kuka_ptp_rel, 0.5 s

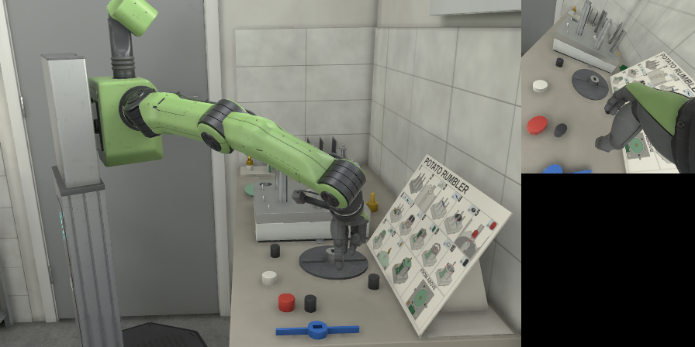R joints -55 101 31 81 70, 325 -679 897, 0 0 -100, 78 62 0, 55, tips 15 12 125, 24 82 125, 6 82 125, -10 40 67. Torso joints 606. Base. Camera -239 -1396 1360, 44 85 -30, 89 -46 -2

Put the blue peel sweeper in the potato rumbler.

PTP_REL {A1 0.02, A2 0.13, A3 0.34, A4 -0.30, A5 0.14}
GRIP(55.2)
SET_base({forward 0.4, left 0.0, turn_left -7.83})
